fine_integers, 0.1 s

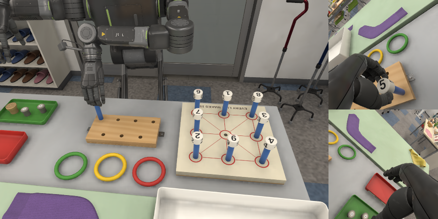R 410 -336 302, 0 0 -100, 100 0 0, 96, tips 15 -12 123, 21 106 124, 4 106 125, -13 107 122, -28 104 102. L 470 -97 128, 0 0 -100, -100 0 0, 26, tips 15 -25 125, 22 -66 125, 4 -66 124, -12 -78 122, -27 -80 109. Camera 1120 171 661, -74 -2 -68, 1 100 -4
40969,-33554,30216,-22201,-22194,29,9600,1495,-1203,12307,2112,10564,12424,395,10632,12533,-1255,10667,12163,-2815,10435,10224,46996,-9719,12797,-22224,22178,81,2613,1505,-2520,12481,2152,-6642,12497,440,-6624,12391,-1238,-7827,12164,-2746,-7990,10925

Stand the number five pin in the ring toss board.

40961,-33560,30222,-22211,-22205,28,9600,1492,-1200,12307,2113,10562,12425,393,10631,12533,-1256,10666,12164,-2816,10434,10224,47164,-9074,15735,-22221,22171,65,1140,1607,-3665,12217,2091,-5870,12313,468,-6354,12318,-1240,-7811,12162,-2756,-7952,10911
